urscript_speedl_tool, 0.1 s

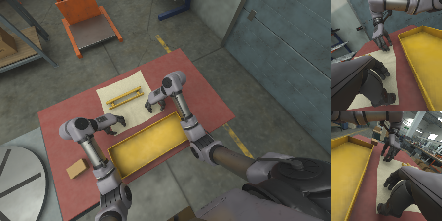R -54 692 276, -2 97 -24, -99 -6 -15, 45, tips 15 16 124, 23 77 126, 5 77 126, -11 40 66, -27 38 60. L -251 693 166, 21 97 -10, -66 6 -75, 45, tips 15 -16 124, 23 -77 126, 5 -77 125, -11 -40 66, -27 -37 59. Base. Camera 711, 0 93 36, 100 0 0

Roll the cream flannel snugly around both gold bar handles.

speedl(in_tool([-0.003, 0.003, 0.018, 0.00, 0.00, 0.00]), a=5) # right
rq_move(135) # right
set_thumb([0.000, 0.000, 0.000]) # right
set_index([0.000, 0.000, 0.000]) # right
set_middle([0.000, 0.000, 0.000]) # right
set_ring([0.000, 0.000, 0.000]) # right
set_little([0.000, 0.000, 0.000]) # right
speedl(in_tool([-0.004, 0.003, 0.017, 0.00, 0.00, 0.00]), a=5) # left
rq_move(134) # left
set_thumb([0.000, 0.000, 0.000]) # left
set_index([0.000, 0.000, 0.000]) # left
set_middle([0.000, 0.000, 0.000]) # left
set_ring([0.000, 0.000, 0.000]) # left
set_little([0.000, 0.000, 0.000]) # left
set_base([0.000, 0.000, 0.00])
